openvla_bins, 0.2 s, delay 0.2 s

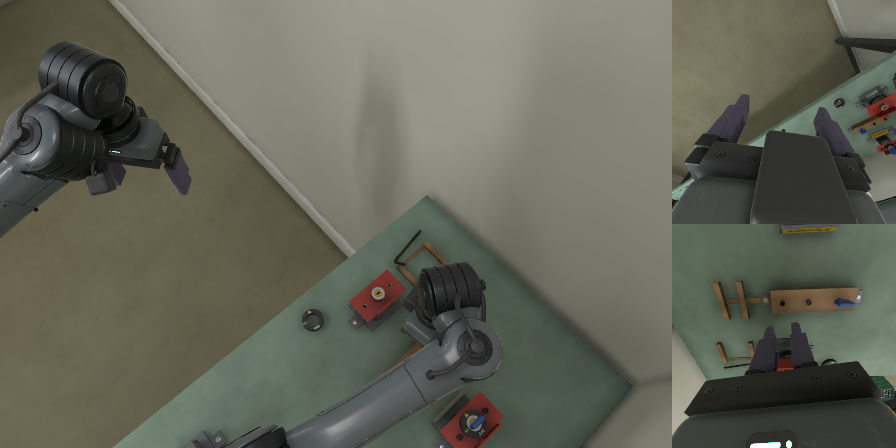R 148 179 810, 0 44 90, -65 68 -33, 22. L -280 -69 720, 0 44 90, 99 14 -7, 94. Base. Camera 910, 0 -44 -90

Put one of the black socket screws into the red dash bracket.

132 136 135 127 100 70 60 128 128 128 128 128 128 255 128 128 128
